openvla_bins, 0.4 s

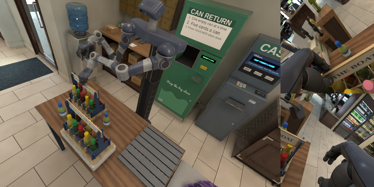R -520 -336 1230, -33 78 52, -71 15 -68, 38, tips 15 20 124, 24 73 125, 7 74 125, -10 40 66, -21 39 60. L -463 -84 1116, -17 78 60, 55 -42 72, 2, tips 14 -36 124, 22 -53 126, 6 -54 126, -10 -43 56, -22 -42 51. Base. Camera 1013, 15 -72 -67

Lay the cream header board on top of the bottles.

128 128 128 128 128 128 103 128 128 128 128 128 128 128 128 128 128 128 128 128 128 128 132 115 119 128 128 128 45 128 135 128 128 117 128 128 118 128 128 129 130 128 129 129 128 128 128
